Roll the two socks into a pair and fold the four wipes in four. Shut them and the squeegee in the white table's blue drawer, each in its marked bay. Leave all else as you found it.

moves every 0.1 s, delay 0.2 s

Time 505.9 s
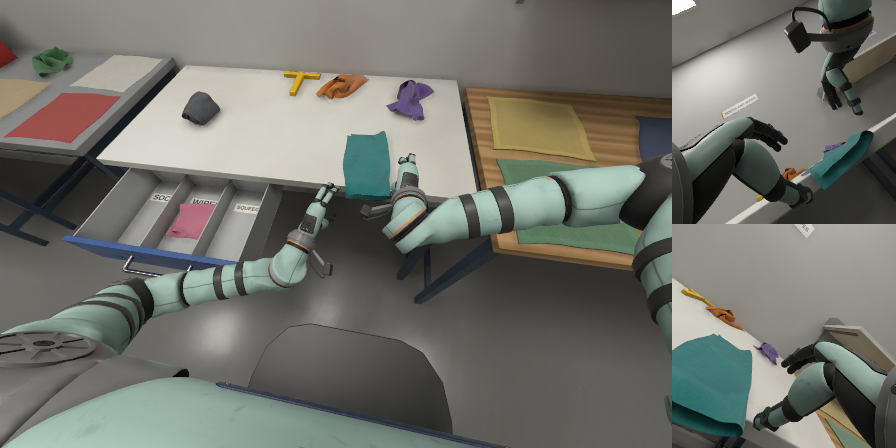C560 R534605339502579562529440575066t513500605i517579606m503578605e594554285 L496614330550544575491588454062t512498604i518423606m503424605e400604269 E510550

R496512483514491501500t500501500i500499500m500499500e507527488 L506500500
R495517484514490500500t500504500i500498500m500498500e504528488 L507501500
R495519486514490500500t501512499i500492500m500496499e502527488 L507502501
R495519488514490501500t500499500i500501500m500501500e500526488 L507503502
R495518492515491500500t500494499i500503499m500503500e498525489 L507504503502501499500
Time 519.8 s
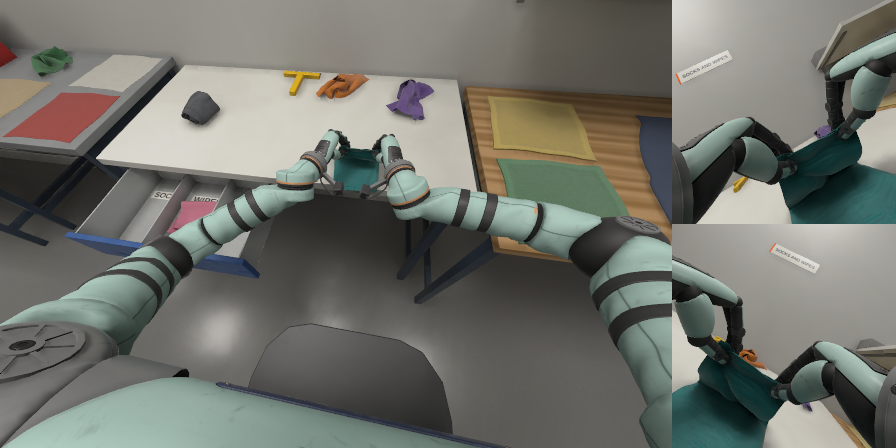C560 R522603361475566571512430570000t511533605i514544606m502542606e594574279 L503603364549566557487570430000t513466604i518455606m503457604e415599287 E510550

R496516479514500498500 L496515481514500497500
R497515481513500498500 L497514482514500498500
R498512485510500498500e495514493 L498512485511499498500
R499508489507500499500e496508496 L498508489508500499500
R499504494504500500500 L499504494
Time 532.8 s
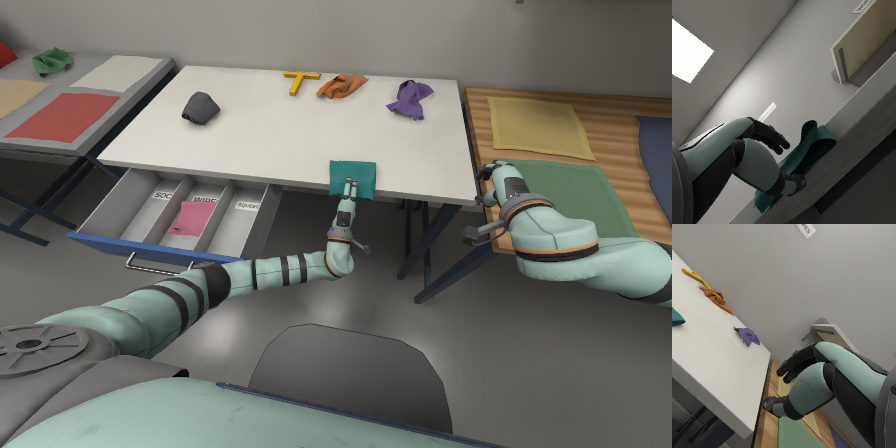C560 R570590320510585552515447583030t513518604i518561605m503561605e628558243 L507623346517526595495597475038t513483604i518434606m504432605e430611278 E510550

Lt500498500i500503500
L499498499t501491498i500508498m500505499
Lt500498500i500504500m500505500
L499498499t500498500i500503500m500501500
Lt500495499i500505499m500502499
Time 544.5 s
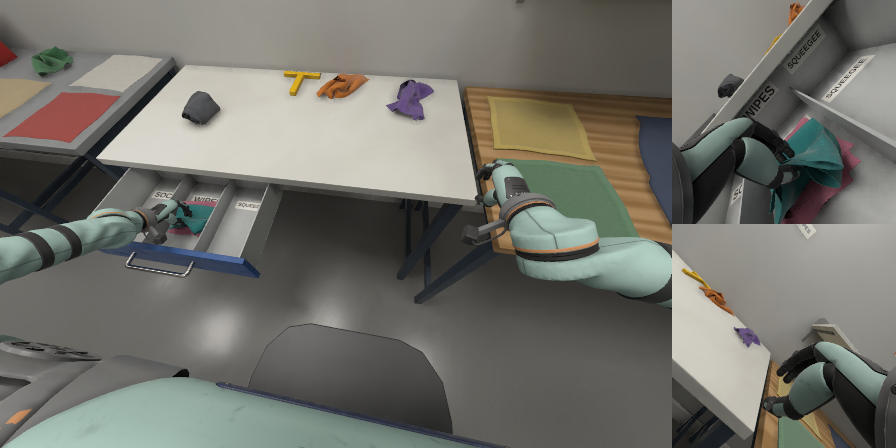C560 R570590320510585552515447583030t513518604i518561605m503561605e629557243 L378646341503598518483518403012t512473605i518448605m503449605e368558257 E510550

L501498499t500502500i500498500m500498500
Lt500506500i500494500m500494500
L501497498499500501500t500502500i500498500m500498500
Lt500507500i500494500m500493500
Lt500502500i500499500m500498500
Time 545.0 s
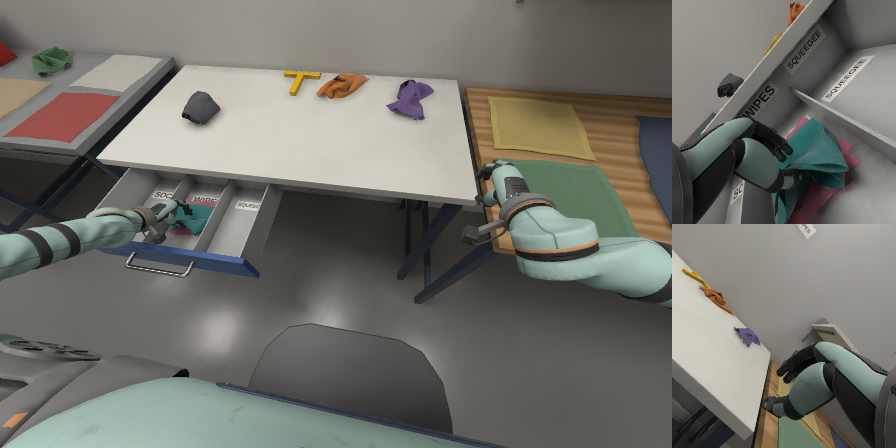C560 R570590320510585552515447583030t513518604i518561605m503561605e629557243 L378645341503599517483517403023t512478604i518443605m503443605e368557258 E510550

L500497499t500507500i500494500m500494500
L500497499499500500500t501502500i500498500m500499500
L501497498t501507500i500493500m500494500
L501497498499500500500t500501500i500498500m500499500
L501497497498500500500t500506500i500494500m500494500
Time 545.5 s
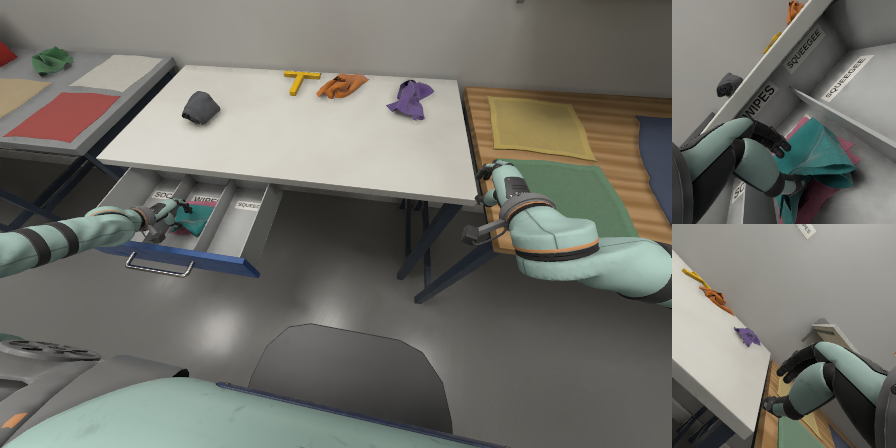C560 R570590321510585552515447583030t513518604i518561605m503561605e629557243 L378645341503599515483516403036t512485605i518437605m503436605e368555259 E510550

Lt500502500i500499500m500498500
L501497498499500500500t500507500i500494500m500493500
L501497497t500502500i500499500m500498500
L500496497499500501500t500506500i500494500m500494500
L500496497498500501500t500502500i500498500m500498500
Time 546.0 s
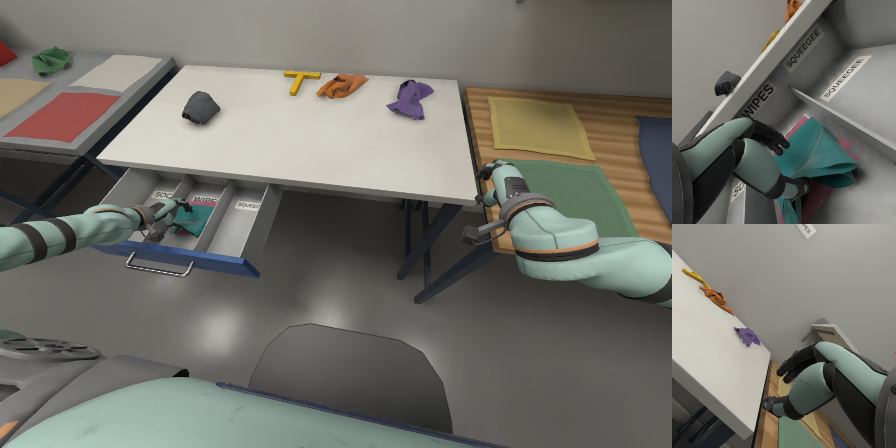C560 R570590320510585552515447583030t513518604i518561605m503561605e629557243 L378644340503599513483513402047t513490605i518431606m503431606e368553260 E510550

L501496498t500507500i500492500m500493500
L501495498499500500500t500503500i500497500m500498500
L501495498t500507500i500493500m500493500
L501494498499501500500t500504500i500497500m500497500
L501490499t500507500i500493500m500493500
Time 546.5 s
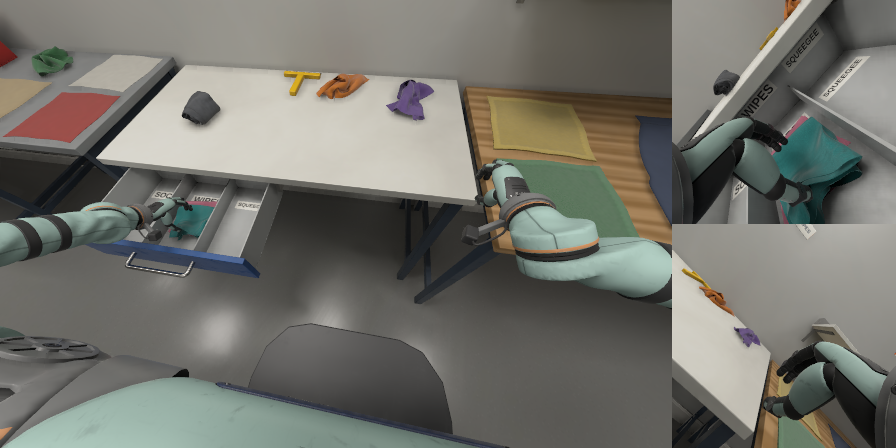C560 R570590320510585552515447583030t513518604i518561605m503561605e629557243 L378643339502599510483511402061t513497605i518423606m503424606e368550261 E510550

L502486499500500500500t500503500i500497500m500496500
L503478498501500500500t500504500i500496500m500495500
Re500500501 L503472497502500500500t500503500e498484489
L503474497e499485491
Re499499501 L503481498501500500500e500489495
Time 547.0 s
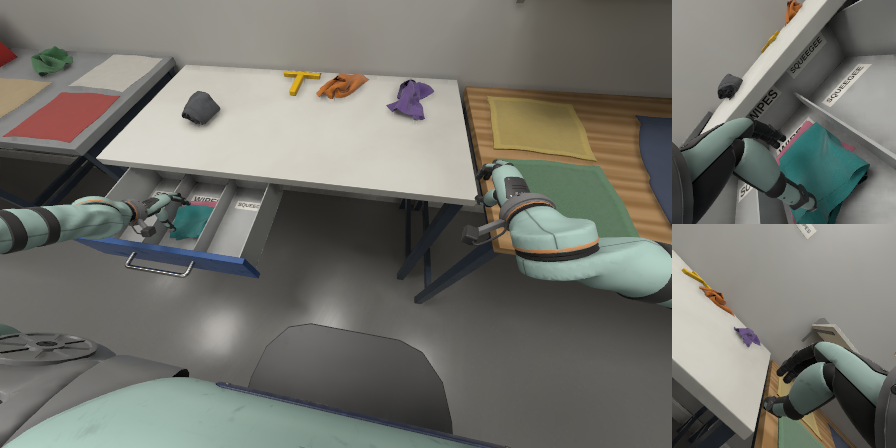C560 R570590320510585552515447583030t513518604i518561605m503561605e629557243 L378637339502599510482510402076t512505605i518416606m503417606e369543261 E510550

L502489499
hold
hold
hold
L501486498502500499500
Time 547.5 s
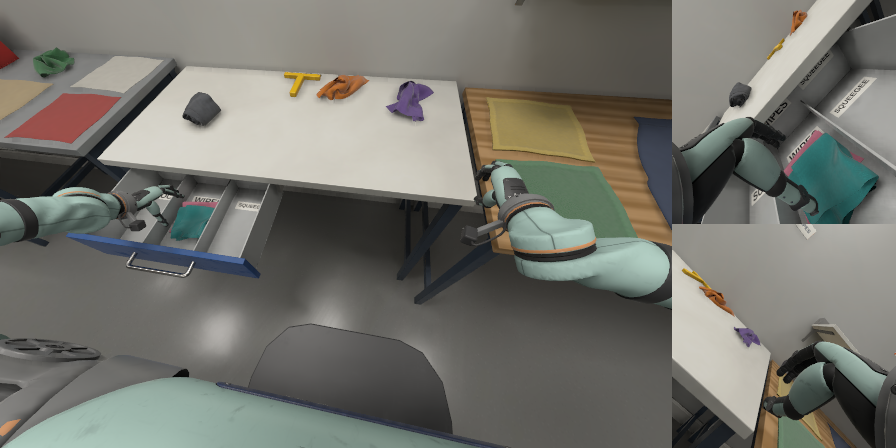C559 R570591321510585552515447583030t513518604i518561605m503561605e629558243 L379630339502599512482512402079t512507604i518415606m503415606e368538259 E510550

L502475498
Re500500501 L504474499502500500500e501486492
Re500501501 L506477499503500500500e500493489
L505478498e508477502
L506478499502500499500e522460523
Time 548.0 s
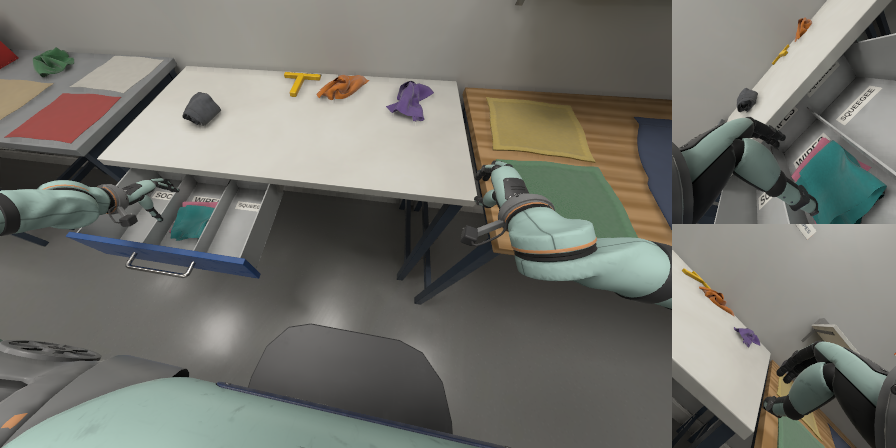C559 R570591321510585552515447583030t513518604i518561605m503561605e629557243 L379622340503599514482514403079t512507604i518415606m503415606e369532258 E510550

L510475501503500500500e530455529
L514469502504501500500e529460520
L515461502504502499500t500502499i500498499m500498499
L519462503503505499500
L526465507503508499500t500503499i500497499m500496500e511482495
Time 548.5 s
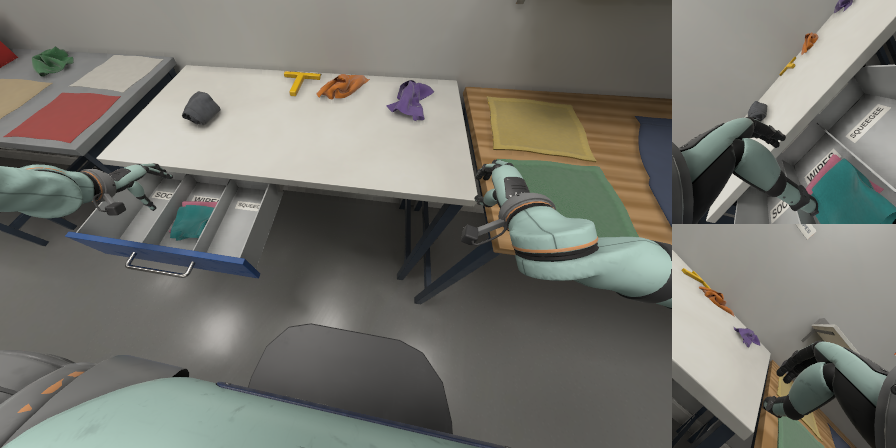C560 R570590321510585552515447583030t513518604i518561605m503561605e629557243 L384608341503598519482520404079t512507604i518415606m503415606e380512266 E510550

L532469510502509499500e504490492
L533474511502508499500i500495498e503493496
L527481509502506500500e501497498
L518489505501504500500e498502498
L508494501e498503499
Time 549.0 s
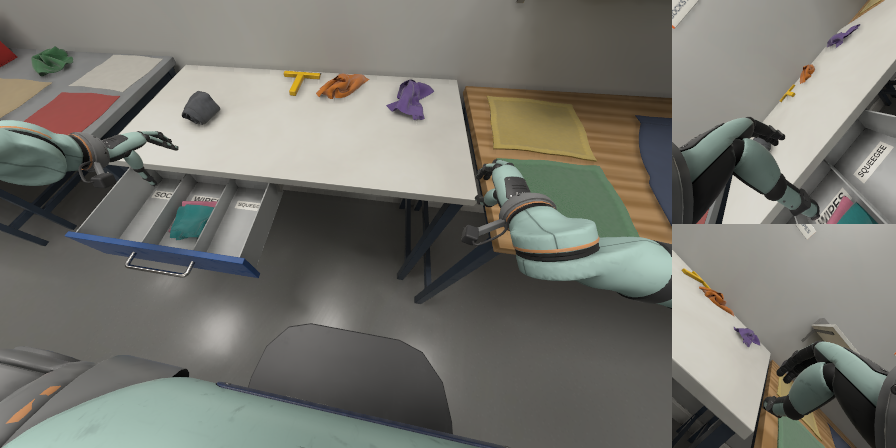C560 R570590321510585552515447583030t513518604i518561605m503561605e629557243 L398590346508597524470525408081t512510603i518413605m503411605e387501264 E510550

Li500497499e499501500
hold
hold
hold
hold
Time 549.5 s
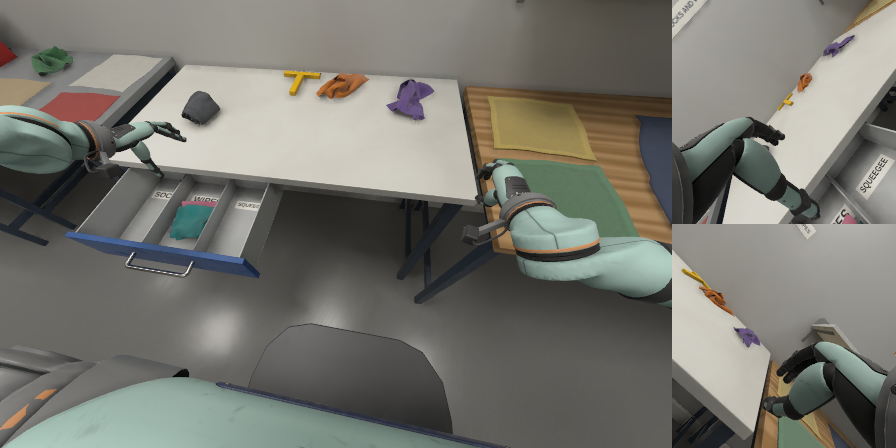C560 R570590320510585552515447583030t513518604i518561605m503561605e629557243 L403588347509597524467526409081t512510603i518412605m503410605e387501263 E510550

L499499499
hold
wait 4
B501500500
B507502500
B517504500
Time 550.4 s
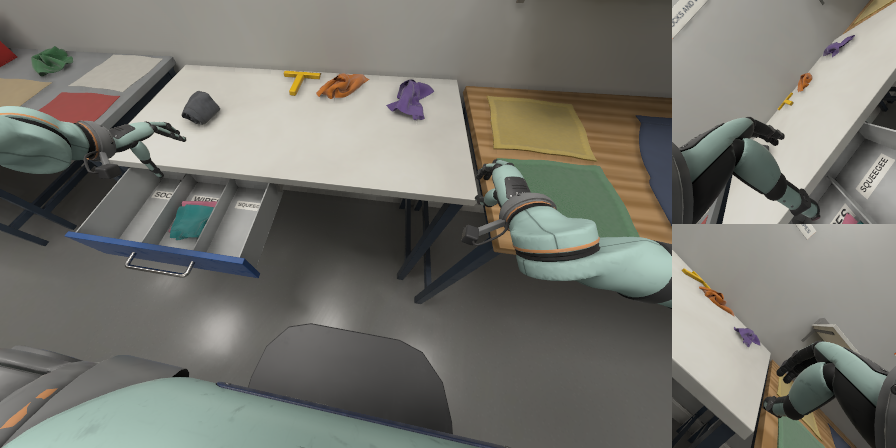C560 R570590320510585552515447583030t513518604i518561605m503561605e629557243 L403588347509597524467526409081t512510603i518412605m503411605e387501263 E510550

B528507500
B538509500
B547511500
B554513501
B559514501
